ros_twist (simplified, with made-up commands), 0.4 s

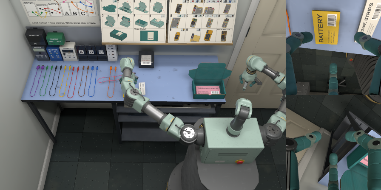R 510 -240 925, 0 -7 -100, -2 100 -7, 52, tips 0 -34 147, 29 17 147, -29 17 147. L 533 554 885, 0 -1 -100, 61 -79 0, 85, tips 0 51 146, 44 -25 147, -43 -25 146. Base. Camera -610 436 2421, 57 1 -82, 0 -100 -1

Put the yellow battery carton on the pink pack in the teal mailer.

right_twist: {linear: {x: 0.000, y: 0.000, z: 0.000}, angular: {x: 0.00, y: 0.00, z: 0.00}}
right_gripper: {position: 0.052}
right_thumb: {thumb_x: 0.000, thumb_y: 0.000, thumb_z: 0.000}
right_index: {index_x: 0.000, index_y: 0.000, index_z: 0.000}
right_middle: {middle_x: 0.000, middle_y: 0.000, middle_z: 0.000}
left_twist: {linear: {x: -0.002, y: 0.012, z: -0.003}, angular: {x: 0.00, y: 0.00, z: 0.00}}
left_gripper: {position: 0.085}
left_thumb: {thumb_x: 0.000, thumb_y: 0.000, thumb_z: 0.000}
left_index: {index_x: 0.000, index_y: 0.000, index_z: 0.000}
left_middle: {middle_x: 0.000, middle_y: 0.000, middle_z: 0.000}
cmd_vel: {linear: {x: 0.000, y: 0.000}, angular: {z: 0.000}}
